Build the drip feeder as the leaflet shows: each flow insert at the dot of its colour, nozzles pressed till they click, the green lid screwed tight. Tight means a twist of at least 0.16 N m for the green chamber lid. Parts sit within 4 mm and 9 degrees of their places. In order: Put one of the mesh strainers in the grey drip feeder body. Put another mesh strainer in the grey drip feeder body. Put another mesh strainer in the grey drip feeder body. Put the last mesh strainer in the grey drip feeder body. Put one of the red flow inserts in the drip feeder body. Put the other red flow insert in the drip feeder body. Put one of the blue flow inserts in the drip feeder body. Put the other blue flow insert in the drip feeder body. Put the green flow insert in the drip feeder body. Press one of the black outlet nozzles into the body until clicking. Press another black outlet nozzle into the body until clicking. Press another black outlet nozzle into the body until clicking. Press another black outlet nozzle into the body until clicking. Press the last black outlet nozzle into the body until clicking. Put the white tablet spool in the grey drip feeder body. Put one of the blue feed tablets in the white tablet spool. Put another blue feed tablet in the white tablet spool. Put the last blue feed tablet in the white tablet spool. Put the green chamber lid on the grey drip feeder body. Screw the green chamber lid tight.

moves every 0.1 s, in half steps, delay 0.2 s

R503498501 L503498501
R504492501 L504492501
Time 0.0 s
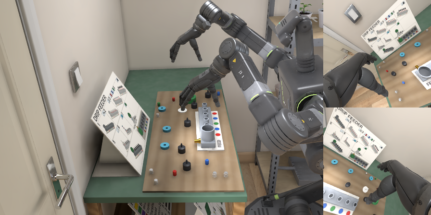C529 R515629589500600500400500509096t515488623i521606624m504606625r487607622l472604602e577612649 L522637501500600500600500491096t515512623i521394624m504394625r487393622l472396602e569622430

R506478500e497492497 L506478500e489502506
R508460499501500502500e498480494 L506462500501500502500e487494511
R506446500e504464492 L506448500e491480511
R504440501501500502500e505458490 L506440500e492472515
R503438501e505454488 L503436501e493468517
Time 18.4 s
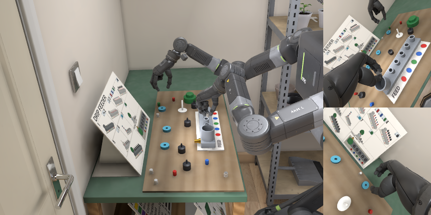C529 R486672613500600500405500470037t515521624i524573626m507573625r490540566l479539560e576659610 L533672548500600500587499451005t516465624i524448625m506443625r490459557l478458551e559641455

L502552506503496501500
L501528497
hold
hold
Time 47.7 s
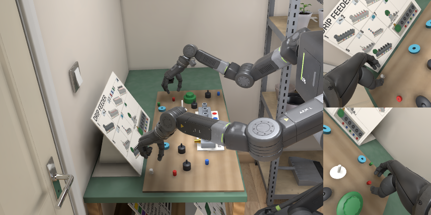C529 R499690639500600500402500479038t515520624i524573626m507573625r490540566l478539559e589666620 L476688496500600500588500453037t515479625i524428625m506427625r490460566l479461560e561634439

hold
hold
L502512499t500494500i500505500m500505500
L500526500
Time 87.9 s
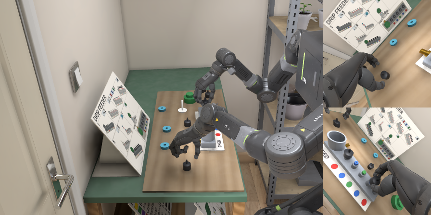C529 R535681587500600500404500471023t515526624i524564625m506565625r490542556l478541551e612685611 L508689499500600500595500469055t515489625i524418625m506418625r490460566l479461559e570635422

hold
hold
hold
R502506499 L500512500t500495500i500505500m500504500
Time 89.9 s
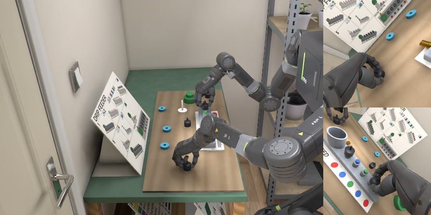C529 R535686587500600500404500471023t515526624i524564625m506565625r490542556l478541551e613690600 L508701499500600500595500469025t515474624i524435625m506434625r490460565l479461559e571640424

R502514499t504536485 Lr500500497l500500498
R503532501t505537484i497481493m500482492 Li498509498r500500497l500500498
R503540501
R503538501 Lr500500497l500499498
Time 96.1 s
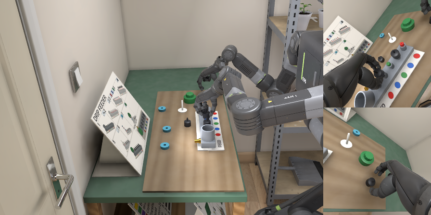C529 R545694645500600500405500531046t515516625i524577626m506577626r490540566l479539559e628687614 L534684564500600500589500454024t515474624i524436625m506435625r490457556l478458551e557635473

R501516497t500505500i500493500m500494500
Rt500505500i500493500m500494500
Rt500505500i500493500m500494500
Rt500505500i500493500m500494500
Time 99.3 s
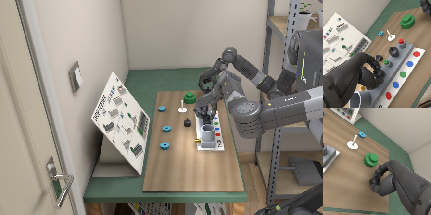C529 R544693639500600500403500523023t516525624i524562626m506564625r490543556l478542551e628687614 L534688564500600500589500454028t515476625i524434625m506432625r489457556l478458551e558638473

R482460399500464500500 L461428523500512500500t500508500i500490500m500491500r500501504
R480460399498464501500 L434458538500516500500r501502504
R480462399498464501500e450494489 L417504550500518500500r501502503l500500502
R479468404498466501500e454492494 L419546547500518500500r500501503
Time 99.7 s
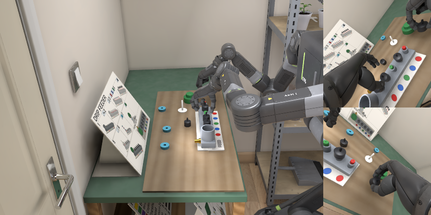C529 R540684621500600501400500499023t516525624i524562626m506564625r490543556l478542551e622686614 L530677566500600500587500451054t515487625i524419625m507419625r490459561l479461555e556631474

R483480413500470500500e470486510 L433564539503516501500l500500502
R491500440500478500500e492490513 L462564520503510501500
R498516467500488500500e508498506 L486552509501506502500r500499501l500500502
R502516487498494501500 L500530500r500499501
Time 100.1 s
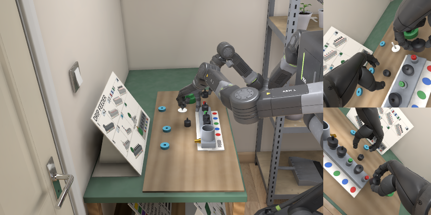C529 R536679602500600500403500476023t516525624i524562626m506564625r490543556l478542551e613684614 L515682575501600499581499441055t515489625i524419625m506418625r490461564l478461557e558632485

L502510499501502502500r500499501
L501500497r500500501
Ll501500500
hold
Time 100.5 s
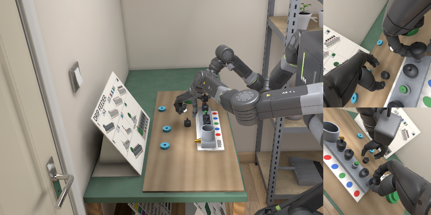C529 R535681598500600500405500470023t516525624i524562626m506564625r490543556l478542551e615684614 L513689577500600500579500439055t515489625i524419625m506418625r490460565l478461559e560635487

R499502498 L501506497t500495500i500505500m500505500
R499510498 L501518497
R499518496 L501532497t500495500i500505500m500505500
R501518497 L504542499t500496500i500505500m500505500
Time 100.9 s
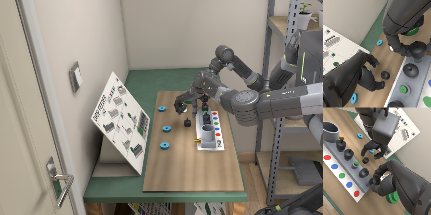C529 R535681598500600500404499470023t516525624i524562626m506564625r490543556l478542551e615684614 L513690576500600500579500439054t515488625i524420625m506419625r490460566l479461559e560636487

R501516497 L504544499t500496500i500505500m500505500
R501510497 L503538497t499496500i500505500m500505500
R501504497 L501522497t499495500i500505500m500505500
Rt500519495 L499510498t500495500i500505500m500505500
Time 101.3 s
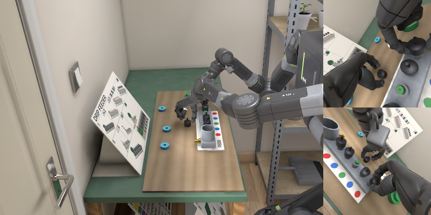C529 R535685598500600500405500470023t516525624i524562626m506564625r490543556l478542551e617685613 L513698576500600500579500439041t516482625i524427625m506426625r490460566l479461559e561640488

Lt500495500i500505500m500505500
Lt500495500i500505500m500505500
Lt500495500i500505500m500505500
Lt500499500i500500499m500505500
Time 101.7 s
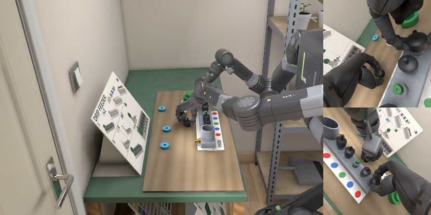C529 R535686598499600500405499470023t516525624i524562626m506564625r490543556l478542551e617685613 L513701576500600500579500439029t515476625i524433625m506433625r490460566l479461559e562641488

Lt501494498i500502499m500501499
L502498499t501487497i499505499m500503498r500499498l500500498
Lt502480495i499508498m499506497r500500497
Lt501482495i498510498m499508497r500500497l501500497
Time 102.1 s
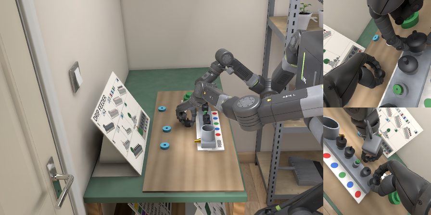C529 R535686598499600500404499470023t516525624i524562626m506564625r490543556l478542551e617685613 L513701576500600500579500439026t515476625i524434625m506436626r490460566l479461559e562641488

Lm500509497r500500497
Rt502528490i498486495m499487494r500500501 Lr500500497l501499498
R500504500t503539484i497480492m499482491 Li499511497r500500497l500500498
R500514500t503539483 Lr500500497l500500498
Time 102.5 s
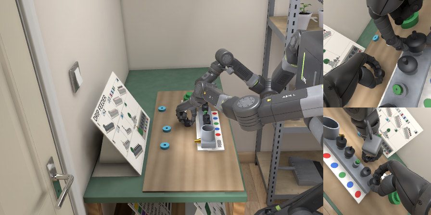C529 R535686598499600500404499470023t516525624i524562626m506564625r490543556l478542551e617685613 L513701576500600500579500439024t515473624i524434626m506435625r490460563l479461556e562641488

R500530500t503539483m499482491
R500538500m499482492r500500499 Li498510497m499508497r500499497l500499498
R500536500
R500528500
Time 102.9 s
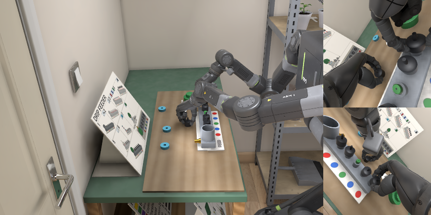C529 R535687598499600500405499470021t516526624i526560625m506563624r490543557l478542551e618686613 L514701576500600500579500439024t515474624i524435626m507436625r490460559l479460554e562641488

R501526502 Lt502482495r499499499l500499498
R501518502
R501504502
R499498503 Li499510497r500499499
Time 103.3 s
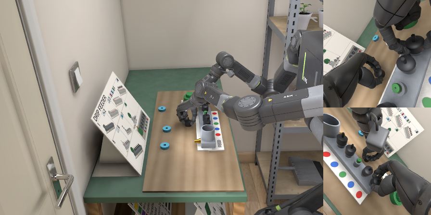C529 R535689598498600500405498470020t516526624i526559625m505563624r490543556l478542551e620686613 L514701576500600500579500439024t515474624i523435626m506436625r490459557l479459552e562641489

hold
R500498500
hold
hold
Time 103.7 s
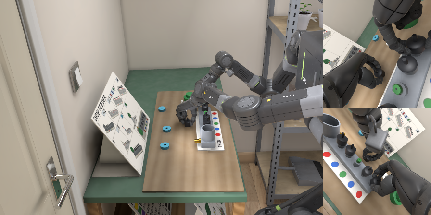C529 R535688598499600500405499470020t516526624i526559625m505563624r490543556l478542551e619686613 L513701577500600500579500439023t515474624i524435626m506436625r490458556l478459551e562641489

Rt502531489i496486495m500486494
R501500502499498498500t501511498i498495499m500495499
Rt500499500i500501500m500501500
Rt500499500i500501500
R500498500502500499500t500499499i500501499m500502500
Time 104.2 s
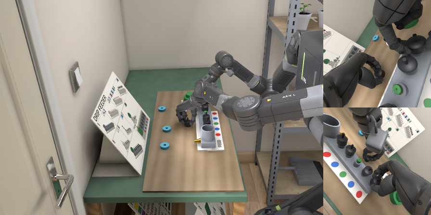C529 R535688598499600500405499470021t516525624i526560625m505563625r490543556l478542551e619686613 L513701576500600500579500439023t515474624i524435626m506436625r490458556l478459551e562641489

R502492499t499499500i500502500m500502500
R502476499t499496499i500507499m500506500r500499501l500499501
R498460501t499492500i500515500m501511501r500499502
R478448509500504500500t499493500i498514500m501511501r500498506l501498505
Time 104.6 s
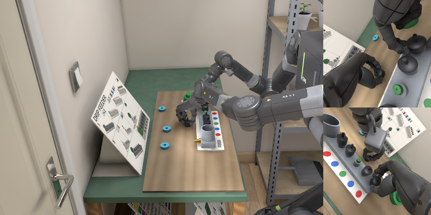C529 R535688598500600500405500469026t517523624i526563625m505566625r490543556l478542551e618686614 L513701577500600500579500439023t515474624i524435626m506436625r490458556l478459551e562641488

R454446521500506500500t499496500i498509500m501506500r500499504l501499504e435474508 L501494497
R429466535500508500500i498502500r500498504l501499506 L501480497
R415490542500510500500t500501500r500498503 L501458497500498500500
R415506544500510500500r500499503l500499504 L510432499500492500500e487464492
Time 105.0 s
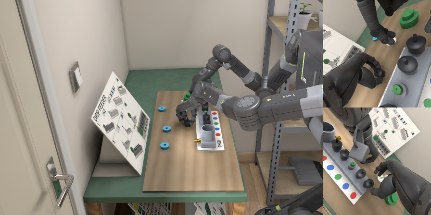C529 R531680600500600500404500471047t515516624i525577625m506577626r490541561l479540555e610682615 L513701576500600500579500439023t515474624i524435626m506436625r490458556l478459551e562641488

R422508540501508502500l500500502 L525414498500488500500e484456488
R441506532501506502500r500500502l500500501 L549412497500484500500e484458484
R459504522r500500502 L573424493500484500500e489470485
R480500511501504502500r500501501 L588446493500484500500e494482489
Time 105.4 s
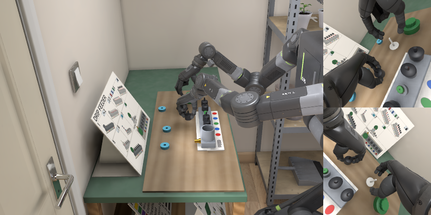C529 R515680609501600499403501477046t515516624i524577625m506577625r490540564l479539559e599676616 L515690577500600500581500442023t515474624i524435626m506436625r490458556l478459551e560636486

L589468495500486500500e499492496
L566496496499490498500
L537516498499494498500
L514518498
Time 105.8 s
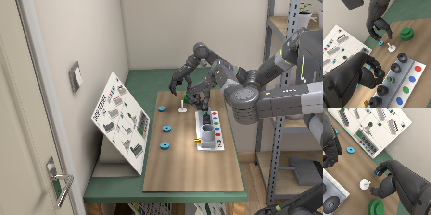C529 R509680612500600499402500479045t515516624i524577625m506577625r490540566l479539560e596674616 L530679576499600500587501451023t515474624i524435626m506436625r490458556l478459551e558631483

hold
R501498497
hold
L502498499
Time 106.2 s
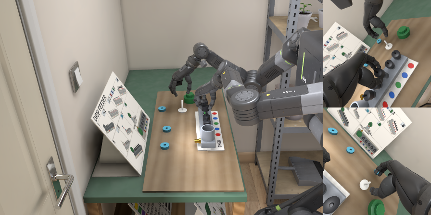C529 R509680612500600500402500479045t515516624i524577625m506577625r490540566l479539560e596674616 L534681576500600500588500453023t515474624i524435626m506436625r490458556l478459551e558633484

hold
hold
hold
R504496499
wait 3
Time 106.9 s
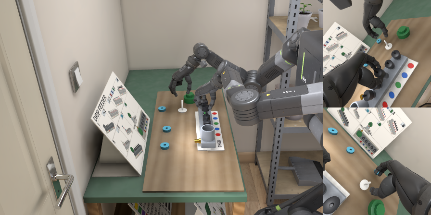C529 R509680612500600500402500479045t515516624i524577625m506577625r490540566l479539560e596674616 L534681576500600500588500453023t515474624i524435626m506436625r490458556l478459551e559633484

hold
Rt500497501i499504501m500496498
Rt500488502i497514502m499480488
Rt500479500i494522500m499472472
Rt500476498i494523497m500473458
Rt500483497i494514497m501487464
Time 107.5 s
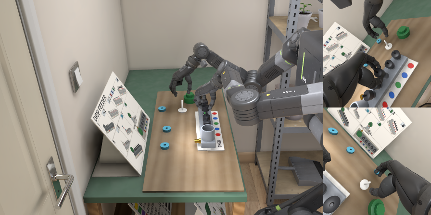C529 R509680612500600500402500479049t515512625i523583627m505570621r490540566l479539560e596674616 L534681576500600500588500453023t515474624i524435626m506436625r490458556l478459551e559633484

Ri498507498m501496483
Ri498502499m501500492
hold
Rt500507501i499497501 L501500497
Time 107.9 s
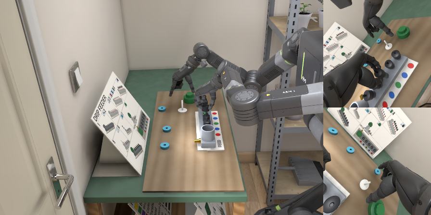C529 R509680612500600500402500479071t515489623i516605624m506544578r490540566l479539560e596674616 L534681576500600500588500453023t515474624i524435626m506436625r490458556l478459551e559633484

Rt500513501i500494501 L501506497
Rt500516501i500490501 L503514497
Rt500513500i500488500 L503516497
Rt500513500i500489500 L501516497
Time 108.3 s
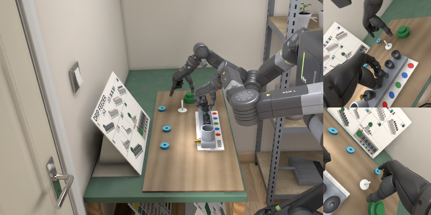C529 R509680612500600500402500479063t515495624i515601625m506544574r490540566l479539560e596674616 L534682576500600500588500453023t515474624i524435626m506436625r490458556l478459551e559634484

Rt500514500i500489500 L499512498
Rt500515500i500488500 L501508497
Rt500511500i500489500
Rt500502500i500489500
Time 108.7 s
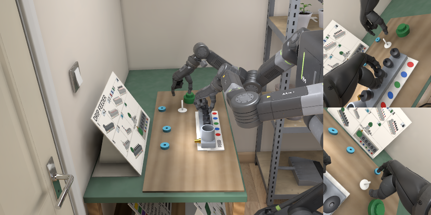C529 R509680612500600500402500479038t515512624i515586626m506544574r490540566l479539560e596674616 L534685576500600500588500453023t515473624i524435626m506436625r490458556l478459551e559636484

Rt500501500i500495500 Lt501483496i498511497r500499500
Rt500501500i500495500
Rt500501500
Rt500507499i500491498m500500498r500500499l500500499
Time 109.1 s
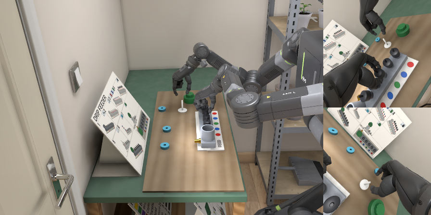C529 R509680612500600500402500479023t515521624i515573626m506544574r490540566l479539560e596674616 L534686576500600500588500453023t515473624i524435626m506436625r490458556l478459551e559636484

Rt500501500i500497500m500499500r500500501l501500500 L503502497t503473491i498516495m500513495l500500501
Ri500501500 L503504497t504463485i497521492m499518492
Rm500500501l500500501 L503514497t505462484
Rt500499500 L503532497t505462483i497522491m499519491
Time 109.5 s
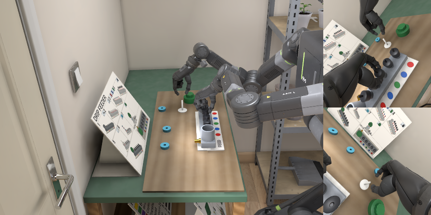C529 R509680612500600500402500479015t515525624i515567625m506544573r490540565l479539559e596674616 L534686576500600500588500453023t515473624i524435626m506436625r490457556l478459551e559636484

L503540495l500500499
L503538495
Lt506460482i497520493m500517492
hold
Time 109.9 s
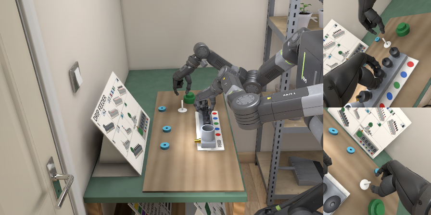C529 R509680612500600500402500479019t515523624i515570625m506543574r490540566l479539560e596674616 L534688576499600501588501453022t514473624i524436625m505437624r490457556l478459551e560637484

L505516496
L503502497
L504496499
hold
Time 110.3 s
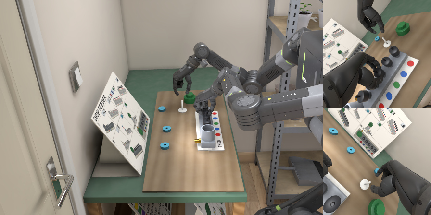C529 R509680612500600500402500479019t515523624i515570625m506543574r490540566l479539560e596674616 L534689575499600501588501453022t514473624i524436625m506437624r490457556l478459551e560638484

R501496497
hold
hold
R501510497t500503500i500498500 L504498499500498500500t504469489i498515495m499514494
R499524498t500505500i500496500 Lt501489498i499505499m500505499
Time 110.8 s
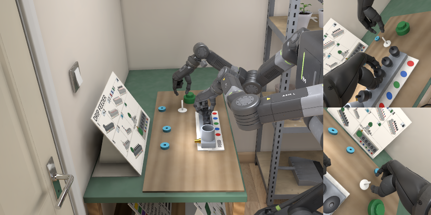C529 R509680612500600500402500479019t515523624i515570625m506543574r490540566l479539560e596674616 L534688575500600500589500453022t514473624i524436625m506437625r490457556l478459551e560638484

R501540497i500496500 L504498499500498500500t500501500i500499500m500499500
R501546497t500504500i500495500 Lt500501500
R503542497t500504500i500495500 L503496497t500501500i500498500m500498500
R502530499i500495500 L503492497t500502500i500498500m500498500
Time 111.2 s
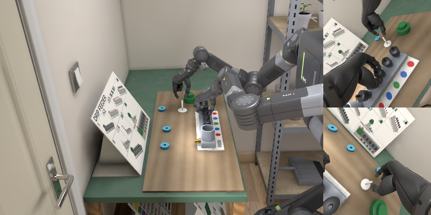C529 R509686612500600500402500479012t515528624i516567625m506543574r490540566l479539560e598676615 L534688576500600500589500455025t514475625i524434626m506435625r490457556l478459551e560638484

R502516499t500503500i500495500 L501474497t501505500i500495500m500495500r500501501l500501501e494482502
Rt500503500i500495500 L496456495t501509500i499489500m500488500r500500503e492472501
Rt500504500i501495500 L477440480500498500500t501512500i499485500m500483500r500502506l500501504e487464487
Rt500504500i501495500 L457438464t501512500i500487500m500485500r500501503l501501504
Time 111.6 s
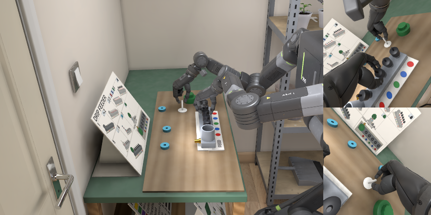C529 R509692612500600500402500479006t515531624i516561626m506543574r490540566l479539560e600678614 L534686576500600500589500455033t514478625i524430626m506431625r490457557l477459551e559637484

Rt500504500i501495500 L432452444500496500500m500492500r500503504l501501506
Rt499504500i500495500 L418472434500496500500r500502504
Rt500501499i500497499 L410486428500496500500l501500504
R501494497t501506498i501494497m500500498r500500498l500500498 L410488428500496500500
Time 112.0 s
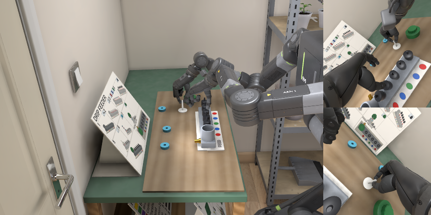C529 R509692612500600500402500479000t515535624i517556626m506543574r490540566l479539560e601678614 L525676568500600500590500456061t515491625i524415626m506415625r490460562l478461557e557631479

R504476492t501509497i501492496m500500497r500500497l501500497 L412490428r500499501e494486456
R507456483500498500500m500500497 L412490428500496500500r500499501
R516442453500496500500m500500497r500500497l501501497 L412490428
R525440421500494500500m500500497r500500497 L412488430501496502500
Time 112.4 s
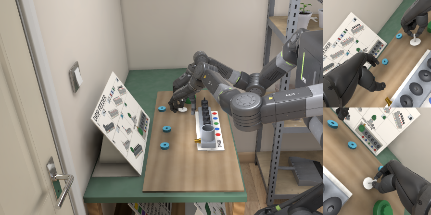C529 R509689611500600500402500479000t515536624i516554625m506544572r491540564l479539558e600678614 L507674555500600500591500458062t515492625i524415626m506415625r490460565l479461559e556629470

R534446397500492500500m500500497l500500498 L415490431501496502500
R537452387500492500500m500500497r499500497l500500498e483510459 L423490437
R537458385500492500500e480510452 L440492450
R537458385500494500500m500500497r500500497l500501498 L459494465501498502500
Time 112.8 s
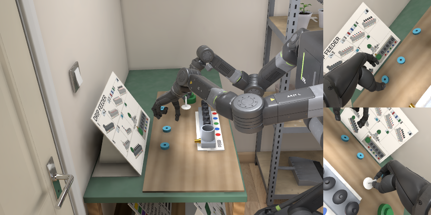C529 R514679596500600500403500475000t515536624i516554625m506544568r491540561l479540555e597678612 L490673541500600500592500460062t515492625i524415626m506415625r490460566l479461560e555627465

R537458385500494500500 L480496483
R539458385500492500500m500500497r500501498l500501498
R538456383500492500500
R536456383499492498500e457480465
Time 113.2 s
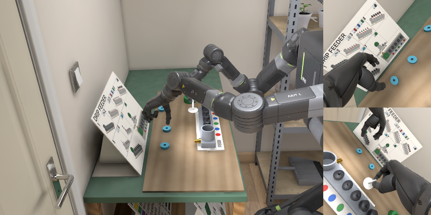C529 R521671574499600500404499471000t515536624i516554625m507544565r490540558l479541553e594679603 L482672535500600500592500461062t515492625i524415626m506415625r490460566l479461560e555626464

R536456383499492498500m500501498r500501499l500501499e450466489 L503498497
R535462388500492500500e446456503
R535482394500494500500e456458506
R532504404499494498500t501508498r499501499e467466509 L502496499
